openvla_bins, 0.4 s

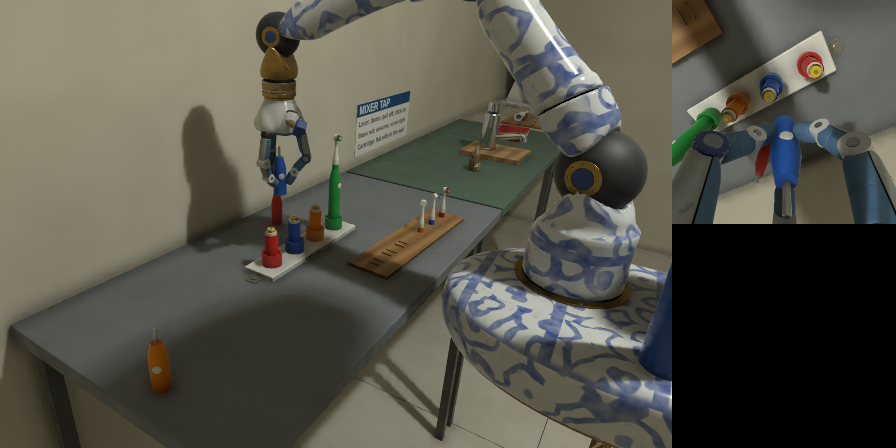R -105 -89 939, -3 90 43, -100 -5 2, 18, tips 0 -16 146, 15 9 146, -15 9 146. Base. Camera 1274, 4 -91 -41

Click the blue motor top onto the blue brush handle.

145 142 132 128 54 95 43 128 128 128 128 128 128 128 128 128 128 128 128
